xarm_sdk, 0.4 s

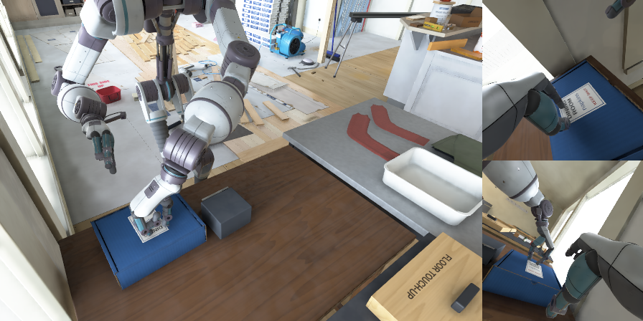R 494 -434 167, 69 -12 -72, 70 -13 70, 85, tips 21 -13 152, 22 129 153, 9 54 93. L 729 -391 98, 0 7 -100, -4 100 7, 13, tips 22 -36 153, 23 -84 155, 9 -54 93. Base. Camera 1277 -516 736, -63 47 -61, 58 82 3
right.set_servo_cartesian([494.3, -434.2, 167.4, 135.7, -0.4, 79.7])
right.set_gripper_position(605)
right.move_thumb(21.2, -13.5, 151.6)
right.move_index(22.0, 128.7, 153.1)
right.move_middle(8.8, 54.5, 93.0)
left.set_servo_cartesian([729.0, -391.1, 98.0, 175.9, 0.2, -177.9])
left.set_gripper_position(90)
left.move_thumb(21.5, -36.0, 153.1)
left.move_index(22.6, -83.7, 155.2)
left.move_middle(8.5, -54.4, 92.9)
base.move(0.0, 0.0, 0.0)

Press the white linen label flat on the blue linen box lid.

right.set_servo_cartesian([494.6, -434.7, 167.0, 135.7, -0.4, 79.6])
right.set_gripper_position(606)
right.move_thumb(22.0, -13.9, 152.3)
right.move_index(22.0, 129.7, 152.8)
right.move_middle(8.8, 54.4, 93.1)
left.set_servo_cartesian([713.8, -389.0, 94.0, 175.2, 0.0, -177.8])
left.set_gripper_position(75)
left.move_thumb(21.2, -36.0, 153.4)
left.move_index(22.7, -78.7, 155.3)
left.move_middle(8.5, -54.4, 93.7)
